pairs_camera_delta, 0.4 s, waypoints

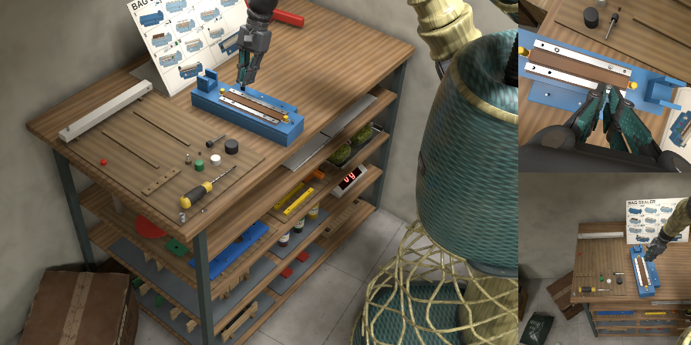R -38 -277 1947, -21 88 43, -84 -39 39, 8. Base. Camera 1276, 0 -71 -70

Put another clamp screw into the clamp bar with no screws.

position x=+0 y=+14 z=+14 rotation rx=+0.3 ry=+0.1 rz=+0.1 grip=-7 | base forward=+0 left=+0 turn_left=+0.0
